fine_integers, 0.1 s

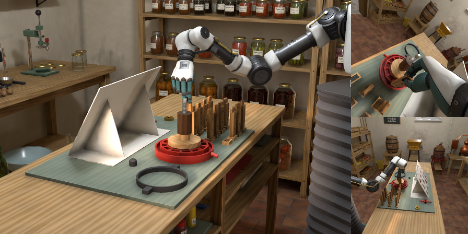R 568 -361 191, 0 1 -100, 68 73 1, 5, tips 15 37 124, 24 57 126, 6 57 125, -10 43 56, -22 42 51. Base. Camera 1571 1017 639, -54 -79 -29, -82 57 0
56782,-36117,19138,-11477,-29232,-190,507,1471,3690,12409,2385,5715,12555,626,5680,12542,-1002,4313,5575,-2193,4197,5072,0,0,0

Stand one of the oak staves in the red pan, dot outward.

57930,-37297,18722,-9033,-30140,-169,0,1585,4579,12119,2306,5233,12356,595,5234,12360,-1014,4338,5564,-2120,4112,5140,-3,-3,-1
